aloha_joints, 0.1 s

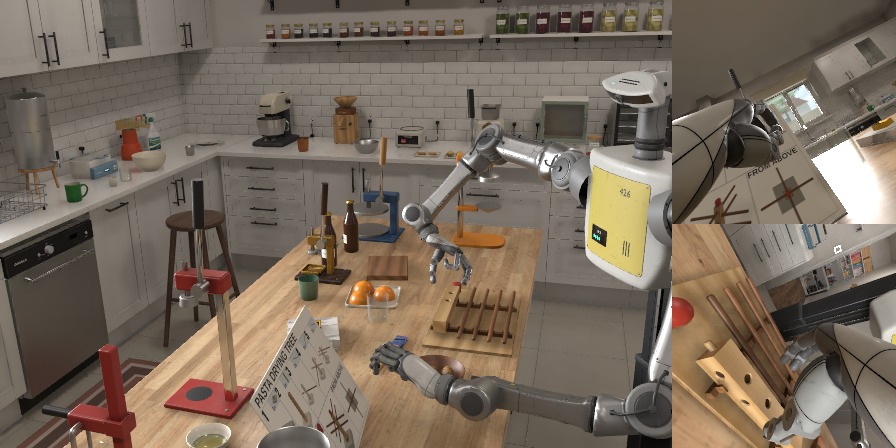R joints 20 95 -68 83 -39 80 -10, 326 -518 108, 21 45 -87, -87 50 5, 77, tips 11 4 134, 26 98 135, 6 98 135, -11 43 71. L joints 24 23 -45 87 20 5 18, 689 1 114, 53 -63 -57, -45 36 -81, 0, tips 27 -89 109, 25 -99 118, 5 -91 120, -14 -84 114. Torso joints 912. Base. Camera 1094 1339 942, -21 -93 -31, -97 23 -4
[0.410, 0.405, -0.778, 1.511, 0.343, 0.088, 0.322, 0.00, 0.027, -0.089, 0.109, 0.025, -0.099, 0.118, 0.005, -0.091, 0.120, -0.014, -0.084, 0.114, 0.342, 1.650, -1.191, 1.453, -0.679, 1.403, -0.176, 0.74, 0.011, 0.004, 0.134, 0.026, 0.098, 0.135, 0.006, 0.098, 0.135, -0.011, 0.043, 0.071, 0.912, 0.000, 0.000, 0.000]

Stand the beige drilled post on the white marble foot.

[0.410, 0.405, -0.777, 1.511, 0.342, 0.088, 0.322, 0.00, 0.027, -0.091, 0.108, 0.025, -0.093, 0.117, 0.005, -0.091, 0.120, -0.014, -0.084, 0.113, 0.342, 1.644, -1.192, 1.451, -0.681, 1.401, -0.175, 0.69, 0.012, 0.008, 0.134, 0.026, 0.093, 0.135, 0.006, 0.094, 0.135, -0.010, 0.043, 0.072, 0.912, 0.000, 0.000, 0.000]
